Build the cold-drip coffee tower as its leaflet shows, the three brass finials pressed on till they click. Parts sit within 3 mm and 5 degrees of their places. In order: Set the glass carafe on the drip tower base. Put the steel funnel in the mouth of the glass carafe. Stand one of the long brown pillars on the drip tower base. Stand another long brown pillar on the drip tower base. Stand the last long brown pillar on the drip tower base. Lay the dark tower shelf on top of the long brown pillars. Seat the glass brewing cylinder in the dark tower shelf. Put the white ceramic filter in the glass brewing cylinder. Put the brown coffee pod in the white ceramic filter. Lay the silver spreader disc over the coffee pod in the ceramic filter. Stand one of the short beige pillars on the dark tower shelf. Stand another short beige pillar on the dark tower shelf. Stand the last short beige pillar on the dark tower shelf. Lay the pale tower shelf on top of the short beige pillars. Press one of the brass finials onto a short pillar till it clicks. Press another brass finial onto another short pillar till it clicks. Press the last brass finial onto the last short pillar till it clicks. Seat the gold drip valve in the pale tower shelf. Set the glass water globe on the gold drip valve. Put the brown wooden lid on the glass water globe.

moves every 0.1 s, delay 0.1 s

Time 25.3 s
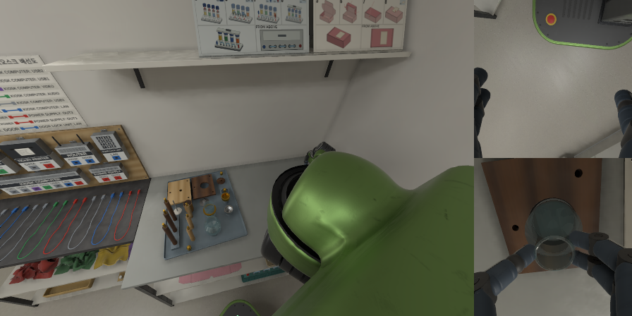C541 R618684427500600498505498400032t500476645i512524646m488524646e572626338 L457718194491599509572513431126t500575645i512426647m488426647e507630146 E453541

R499500500
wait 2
R499501499t500507499i500494499m500495499
Rt500499500i500499500m500499500
Rt500498500i500501500m500502500
Rt500497500i500502500m500503500
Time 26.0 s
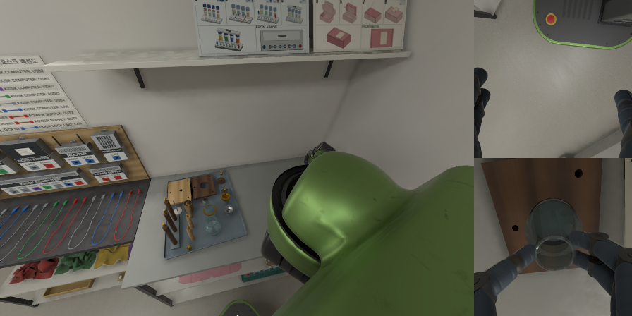C541 R619684427500600498505498400034t500475645i512526646m488525646e572626338 L457718195491599509572513431126t500575645i512426647m488426647e507630146 E453541

Rt500496500i500504500m500504500
Rt500492500i500508500m500508500
Ri500509500
Ri500505500
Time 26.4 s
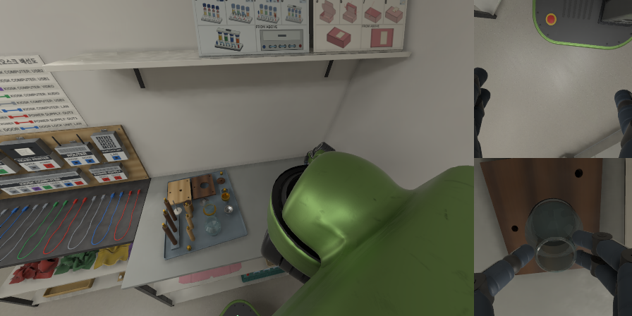C541 R618685427500600498505498400045t500469645i512531646m488530646e572626338 L457718195491599509572513431126t500575645i512426647m488426647e507630146 E453541

hold
Rt500499500
R500493499
R500483499
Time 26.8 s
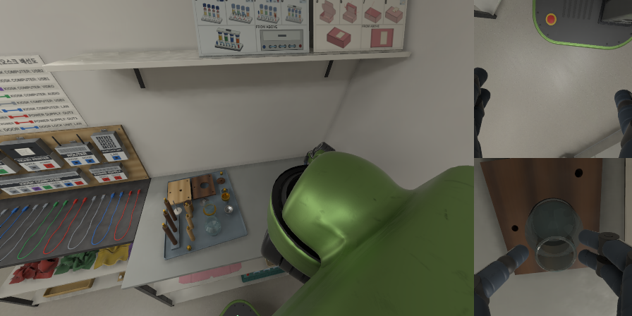C541 R618684427500600498505498400051t500466645i512534646m488534646e572626338 L457718195491599509572513431126t500575645i512426647m488426647e507630146 E453541

R497471499
R491463498500498500500
R480464496500495500500t500493500i500506500m500506500
R469473494500493500500
